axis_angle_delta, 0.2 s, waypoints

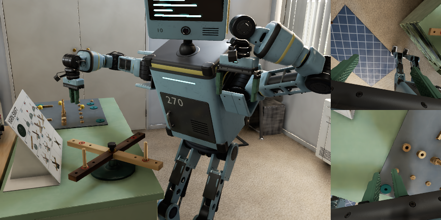R 275 -573 152, 1 0 -100, 4 -100 0, 24. L 319 351 368, 0 -1 -100, 0 -100 1, 110. Base. Camera 1241 805 643, -74 -59 -31, -63 78 1

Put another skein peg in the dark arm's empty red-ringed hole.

right position: -1.2 -5.2 -0.3; rotation: -0.98 -0.21 -0.01 0.3
left position: 0.0 0.0 0.0
